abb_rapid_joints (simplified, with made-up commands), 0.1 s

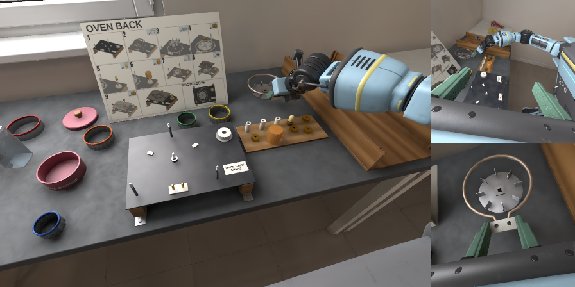R joints 111 46 -96 69 -114 43 38, 737 -382 849, 63 -2 -77, -4 -100 -1, 43. L joints 97 42 -19 92 -57 91 -32, 499 208 1220, 0 -95 -33, -100 0 0, 110. Torso joints 385. Base. Head -14 49. Camera 198 -20 1285, 64 -16 -75, -25 -97 0
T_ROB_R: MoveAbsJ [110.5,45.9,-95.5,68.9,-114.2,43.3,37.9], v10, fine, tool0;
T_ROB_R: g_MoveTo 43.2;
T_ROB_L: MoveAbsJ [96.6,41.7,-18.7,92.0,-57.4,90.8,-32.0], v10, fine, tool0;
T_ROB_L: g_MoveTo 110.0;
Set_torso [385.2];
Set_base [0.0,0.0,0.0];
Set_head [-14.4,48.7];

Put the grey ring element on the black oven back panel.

T_ROB_R: MoveAbsJ [113.9,49.0,-97.3,82.0,-120.4,48.7,49.1], v600, fine, tool0;
T_ROB_R: g_MoveTo 33.3;
T_ROB_L: MoveAbsJ [96.7,41.7,-18.7,92.0,-57.4,90.8,-31.9], v10, fine, tool0;
Set_base [0.0,0.1,0.0];
